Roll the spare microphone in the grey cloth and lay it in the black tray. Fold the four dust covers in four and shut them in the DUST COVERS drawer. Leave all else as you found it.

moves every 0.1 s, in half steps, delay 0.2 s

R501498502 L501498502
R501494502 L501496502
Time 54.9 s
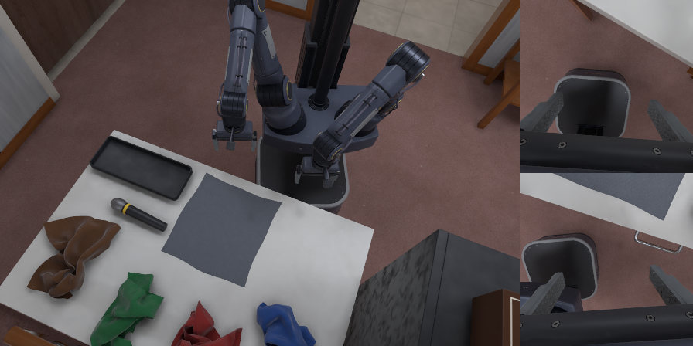C562 R493769414500600500400500500110e501683487 L562788393500600500400500500110e613687436

R501486502e500488500 L501488502e500488500
R503474503e500474500 L501474502e500474500
R503462503e500460500 L501460502e500460500
R503454503e501456502 L503452503e501456502
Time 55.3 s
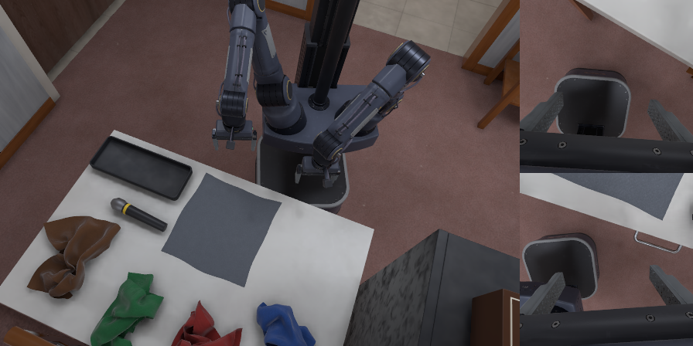C562 R493767414500600500400500500110e501681487 L562785393500600500400500500110e613685436

R501444502e501456504 L503444503e504454505
R501446502e500458503 L501446502e503454503
R501454502e498458501 L501454502e500458500
R501456502e500458500 L501458502e499458498
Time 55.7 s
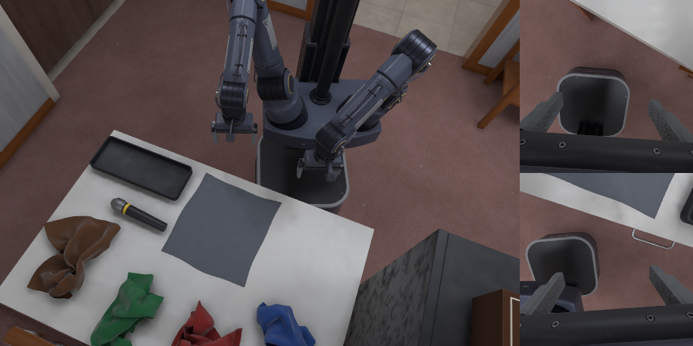C562 R493756414500600500400500500110e501672487 L562775394500600500400500500110e613676437

R501454502e500456500 L501456502e500456500
R501452502e500456500 L501454502e500456500
R501456502e500456500 L501456502e500456500
R503458503e500458500 L501458502e500458500
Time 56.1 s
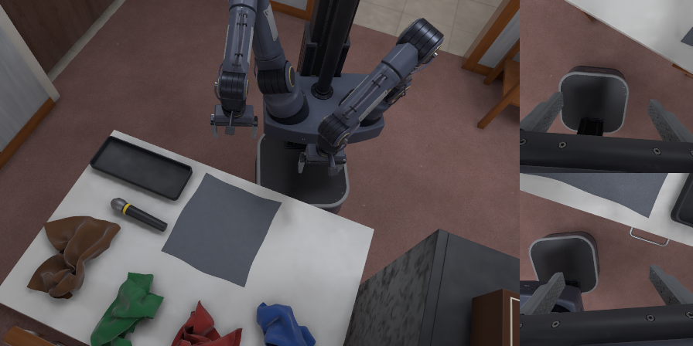C562 R493747414500600500400500500110e501663487 L562766393500600500400500500110e613667436

R503456503e500458500 L503456503e500458500
R501456502e500458500 L503456503e500456500
R501456502e500456500 L501458502e500456500
R503456503e500456500 L501458502e499456498
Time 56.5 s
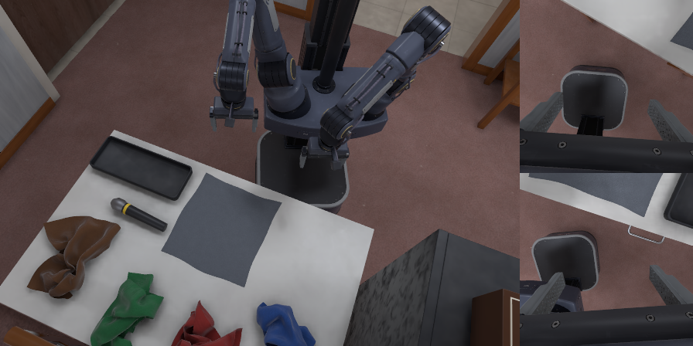C562 R493739414500600500400500500110e501654487 L562757394500600500400500500110e613658437

R503454503e500456500 L501456502e500456500
R501452502e500454500 L503452503e501454502
R501458502e502456499 L501456502e500456500
R501464502e500456497 L501464502e497458497
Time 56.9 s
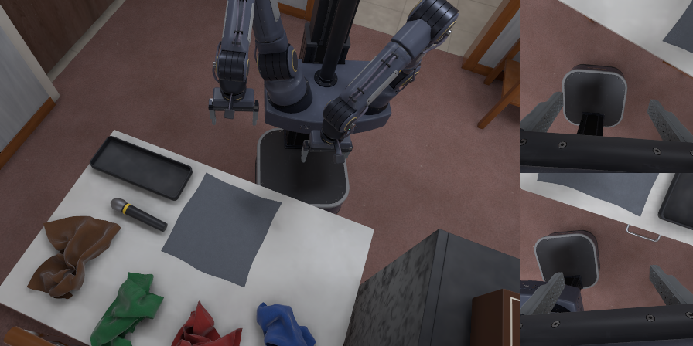C562 R493730414500600500400500500110e501645487 L562748393500600500400500500110e613649436

R503476503e499464496 L501476502e496466495
R503486503e499480498 L503488503
R503496503 L503496503
hold
